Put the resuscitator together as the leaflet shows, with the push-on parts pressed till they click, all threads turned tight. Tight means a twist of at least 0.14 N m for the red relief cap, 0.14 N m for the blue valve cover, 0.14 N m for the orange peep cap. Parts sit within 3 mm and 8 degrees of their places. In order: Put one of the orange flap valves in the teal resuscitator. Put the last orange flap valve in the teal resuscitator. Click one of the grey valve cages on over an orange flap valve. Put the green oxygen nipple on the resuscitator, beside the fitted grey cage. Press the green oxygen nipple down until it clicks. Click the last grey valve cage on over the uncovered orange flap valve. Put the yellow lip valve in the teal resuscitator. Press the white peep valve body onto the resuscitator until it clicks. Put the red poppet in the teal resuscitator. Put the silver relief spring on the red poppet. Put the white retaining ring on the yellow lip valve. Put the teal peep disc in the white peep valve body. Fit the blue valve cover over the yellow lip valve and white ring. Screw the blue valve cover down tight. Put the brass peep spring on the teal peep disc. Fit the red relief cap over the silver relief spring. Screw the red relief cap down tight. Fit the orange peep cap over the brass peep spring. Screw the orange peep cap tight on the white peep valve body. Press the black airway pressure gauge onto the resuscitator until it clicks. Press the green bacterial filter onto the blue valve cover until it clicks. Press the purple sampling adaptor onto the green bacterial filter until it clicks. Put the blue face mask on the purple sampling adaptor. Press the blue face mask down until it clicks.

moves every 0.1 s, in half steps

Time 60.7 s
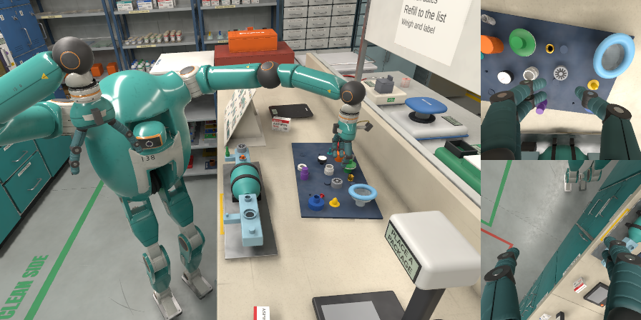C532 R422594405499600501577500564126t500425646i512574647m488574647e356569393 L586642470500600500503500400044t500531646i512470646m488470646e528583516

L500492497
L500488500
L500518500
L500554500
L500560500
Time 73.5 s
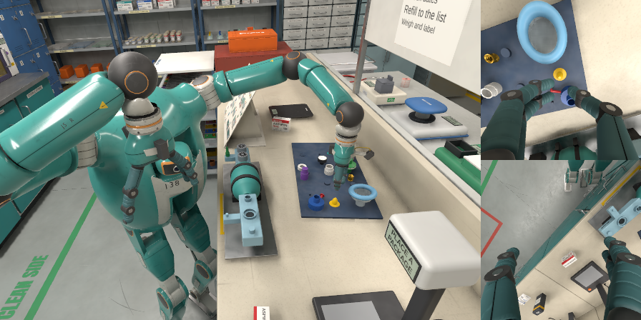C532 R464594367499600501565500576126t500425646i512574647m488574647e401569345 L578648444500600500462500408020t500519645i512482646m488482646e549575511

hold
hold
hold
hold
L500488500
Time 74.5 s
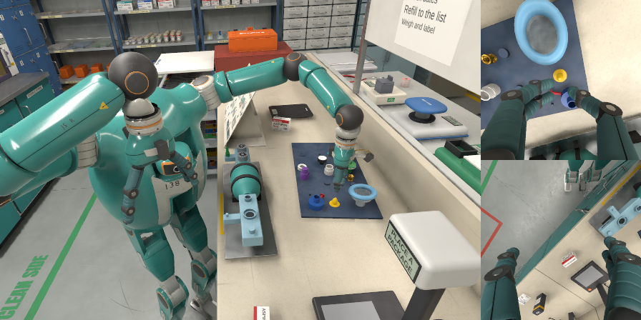C532 R464594367499600501565500576126t500425646i512574647m488574647e401569344 L578651444500600500462500408020t500519645i512482646m488482646e549576511

L498514501
L500510500
L500506500
hold
hold
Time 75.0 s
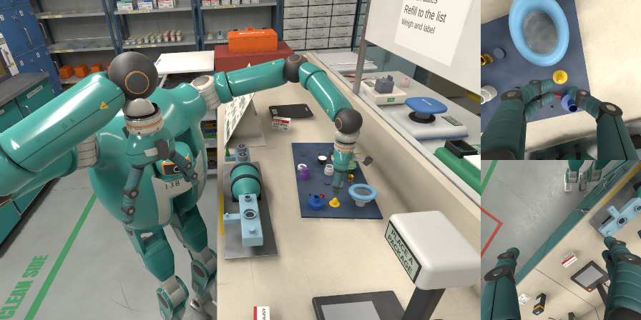C532 R464594367499600501565500576126t500425646i512574647m488574647e401569344 L578654445500600500462500408020t500519645i512482646m488482646e549577511

hold
hold
L500514500
L500528500
L498542501
L499546498t500496500i500503500m500503500
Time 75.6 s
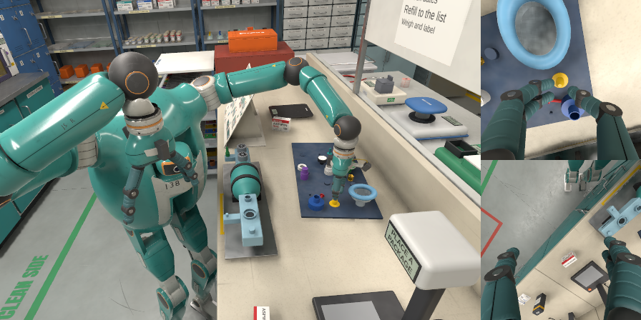C532 R464594367499600501565500576126t500425646i512574647m488574647e401569344 L578660445500600500462500408020t500519645i512482646m488482646e550579510

L499544498t500495500i500504500m500504500
L500532500t500495500
L498518501t500495500i500504500m500504500
L500506500t500495500i500504500m500504500
Lt500495500i500504500m500504500
Lt500499499i500501500m500501500
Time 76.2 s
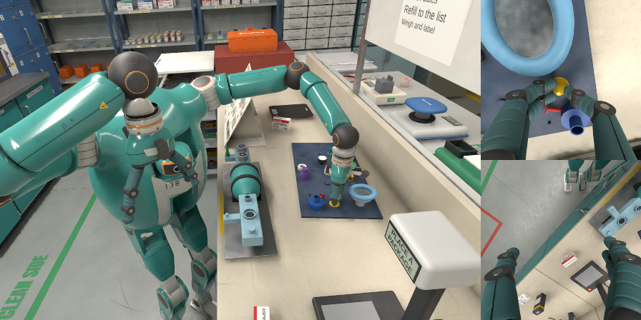C532 R464594367499600501565500576126t500425646i512574647m488574647e401569344 L578666444500600500462500408009t500513646i512487647m488487647e550583509

Lt500496498i500503499m500503499
Lt500492496i500505497m500505497
Li500506497m500506497
Lt500491497i500506498m500506498
L500498500t500492497
L500484500
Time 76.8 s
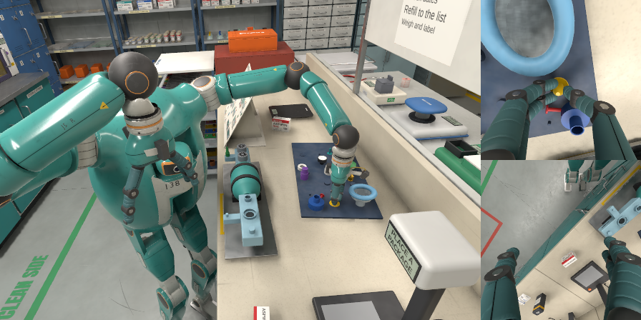C532 R464594367499600501565500576126t500425646i512574647m488574647e401569344 L578666445500600500462500408006t500511645i512488646m488487646e550583509

L496466498m500507498
L478444489
L456430481e491458502
L432432470e489454496
L415442466
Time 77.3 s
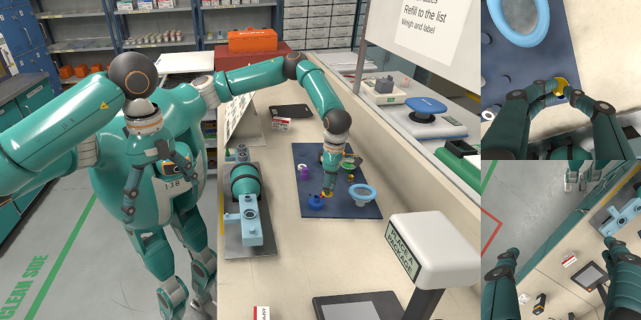C532 R464594367499600501565500576126t500425646i512574647m488574647e401569344 L569652441500600499462500408006t500511645i512488646m488488647e549574510

L406454461
L405460459
L402468459
L401472457e486472457
L401476457
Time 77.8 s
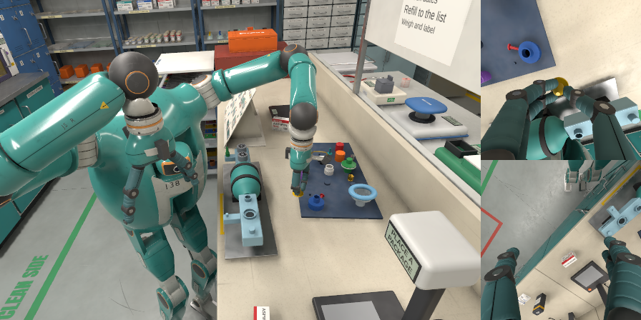C532 R464594367499600501565500576126t500425646i512574647m488574647e401569344 L541641428500600500462500408006t500511645i512488646m488488647e546567502

L399480459
L396486458
L401488457500498500500
L407494459
L421500467e474486443
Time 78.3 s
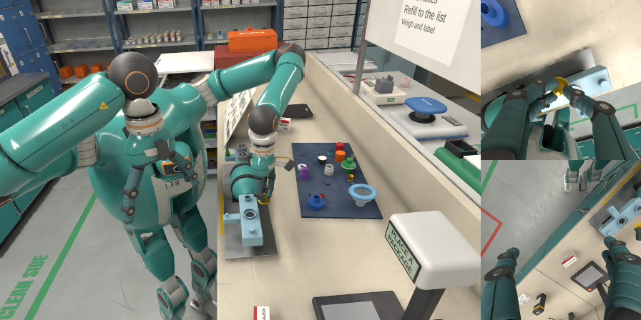C532 R464594367499600501565500576126t500425646i512574647m488574647e401568344 L514638417501600500462500407006t500511645i512488646m488488647e541562486

L441506476
L463508484
L480508491
L489508496
hold
